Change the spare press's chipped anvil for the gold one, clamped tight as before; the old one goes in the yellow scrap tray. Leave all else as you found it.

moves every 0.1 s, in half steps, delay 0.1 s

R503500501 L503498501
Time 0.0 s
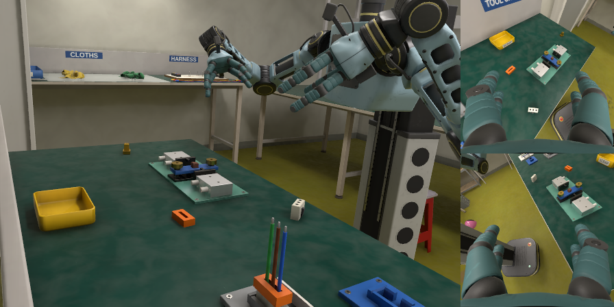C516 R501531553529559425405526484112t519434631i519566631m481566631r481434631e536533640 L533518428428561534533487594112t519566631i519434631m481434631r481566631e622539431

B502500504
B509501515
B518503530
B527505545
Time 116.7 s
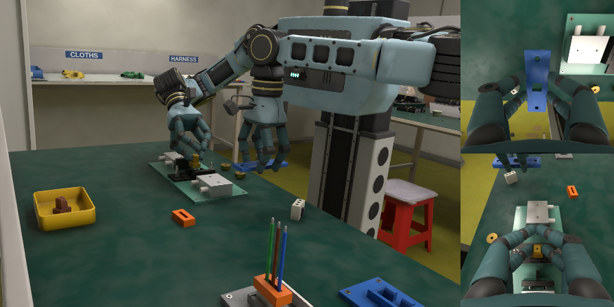C516 R485563474540562432414500449000t519492630i519505631m481513631r481486631e477540586 L519557439500600500449500586028t518522631i519478631m481478631r481522630e586504400

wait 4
R501498502
hold
hold
hold
R502506499
R503512497
R503518497
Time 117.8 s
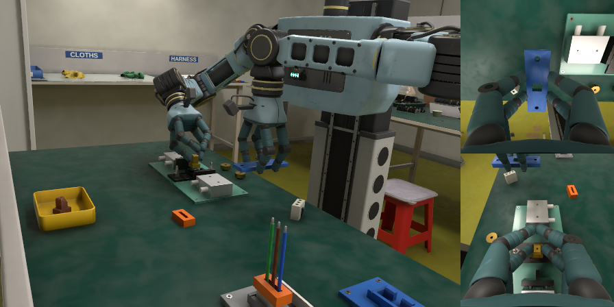C516 R485564474540562432414500449000t519492630i519505631m481513631r481486631e477541586 L519557439500600500449500586028t518522631i519478631m481478631r481522630e586504400

R502518499
R502516499
R503514501
hold
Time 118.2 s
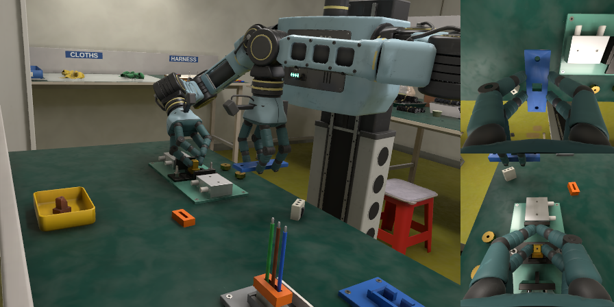C516 R485567474540562432414500449000t519492630i519505631m481513631r481486631e478542585 L519557439500600500449500586028t518522631i519478631m481478631r481522630e586504400

hold
hold
hold
Rt500499500i500501499m500499499r500501499
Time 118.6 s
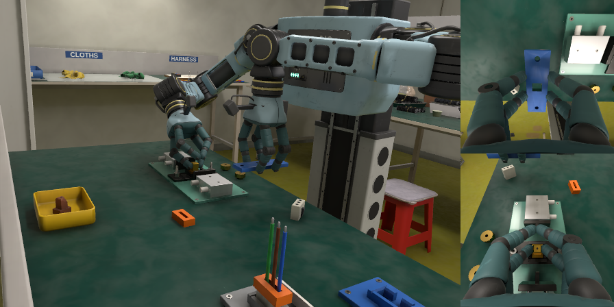C516 R485567474540562432414500449000t519492630i519505631m481513631r481486631e478542585 L519557439500600500449500586028t518522631i519478631m481478631r481522630e586504400

Rt500492500i500509500m500504500r500497500
Rt500488501i500514501m500507501r500493501
Ri500513501
Rr500495500
Rm500502500r500498500
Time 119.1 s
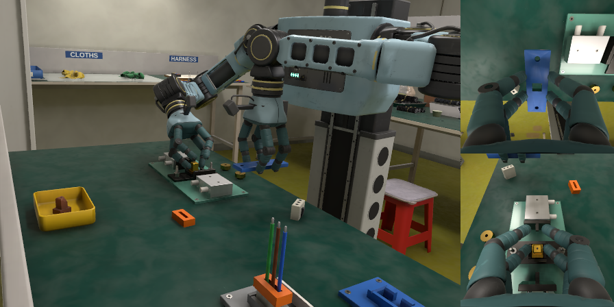C516 R485568474540562433414500449022t519480631i519519631m481520631r481480631e478542585 L519557439500600500449500586028t518522631i519478631m481478631r481522630e586504400

hold
R503496501
R503478501
R499458503500502500500
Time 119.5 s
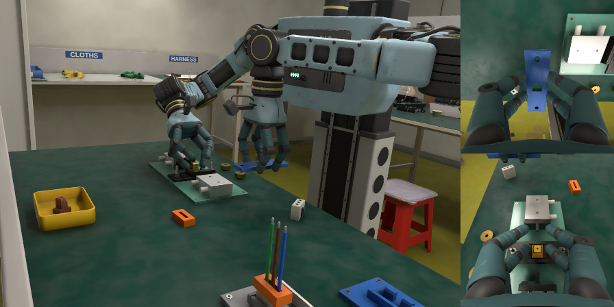C516 R485567474540562432414500449024t519480631i519520631m481521631r481480631e478542585 L519557439500600500449500586028t518522631i519478631m481478631r481522630e586504400

R490438514500506500500
R477432532500514500500
R454442562497524499500
R436460585497534499500 L499498504
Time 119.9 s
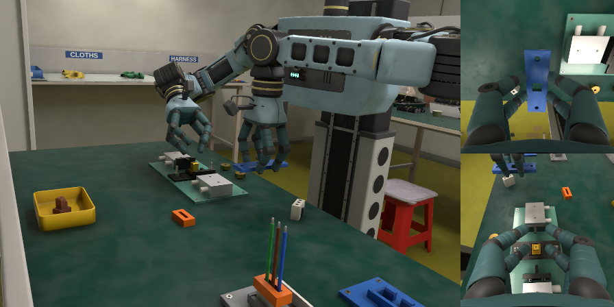C516 R481556478535562430410500456024t519480631i519520631m481521631r481480631e477535591 L519557439500600500449500586028t518522631i519478631m481478631r481522630e586504400

R429472595497538499500e524384612 L490498516
R434478590498536501500e542416594 L477500528
R435480587498536501500e570484570 L457502545
R428480593498540501500e598542553 L435506566
